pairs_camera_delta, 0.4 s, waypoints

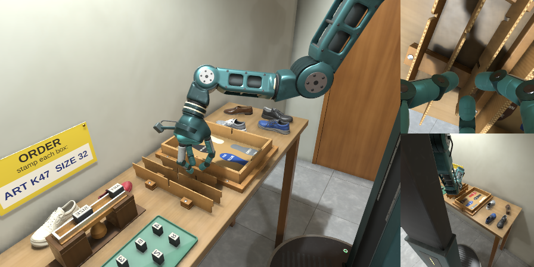R -15 90 763, 6 87 50, 62 -42 66, 21, tips 0 -20 152, 16 9 152, -16 9 152. Base. Camera 1356, -6 -87 -49

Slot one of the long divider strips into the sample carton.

position x=+0 y=-1 z=+2 rotation rx=-0.1 ry=+0.0 rz=+0.1 grip=+1 thumb thumb_x=+0 thumb_y=+0 thumb_z=+0 index index_x=+0 index_y=+0 index_z=+0 middle middle_x=+0 middle_y=+0 middle_z=+0 | base forward=+4 left=+0 turn_left=+2.4
